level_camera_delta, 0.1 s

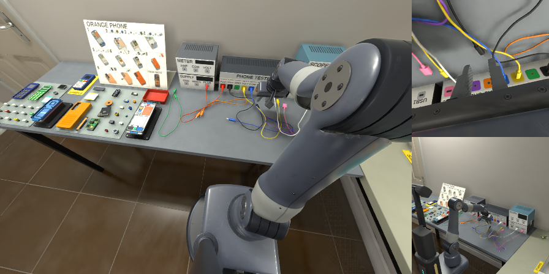R 275 461 510, 4 91 42, -100 0 9, 29. Base. Camera 1355, 0 84 54, 100 0 0

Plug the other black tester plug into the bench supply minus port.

R502503503500496500490 B500500500
